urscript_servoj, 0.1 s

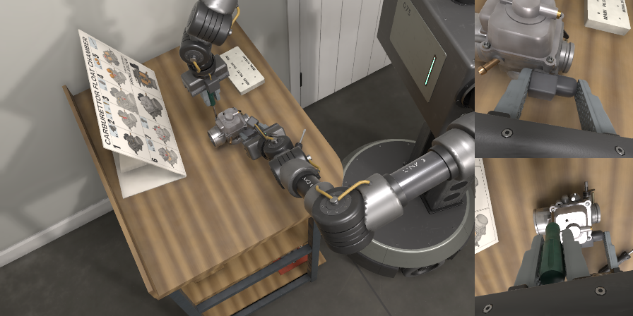R joints 116 8 -127 78 -63 32 51, 608 -144 961, 0 0 -100, -95 -30 0, 20. L joints 85 17 -118 100 -6 -10 -94, 523 -86 834, 19 -79 -58, -97 -24 0, 50. Torso joints 672. Base. Camera 623 654 1989, -3 -50 -86, -96 26 -12
servoj([2.0307, 0.1471, -2.2186, 1.3574, -1.1005, 0.5636, 0.8905]) # right
rq_move(208) # right
servoj([1.4901, 0.2919, -2.0678, 1.7388, -0.0961, -0.1690, -1.6453]) # left
rq_move(138) # left
set_torso([0.672])
set_base([0.000, 0.000, 0.0000])

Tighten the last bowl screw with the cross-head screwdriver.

servoj([2.0491, 0.1482, -2.2468, 1.3843, -1.0653, 0.5724, 0.3572]) # right
rq_move(231) # right
servoj([1.4899, 0.2899, -2.0685, 1.7375, -0.0963, -0.1722, -1.6476]) # left
rq_move(160) # left
set_base([0.000, 0.000, 0.0001])
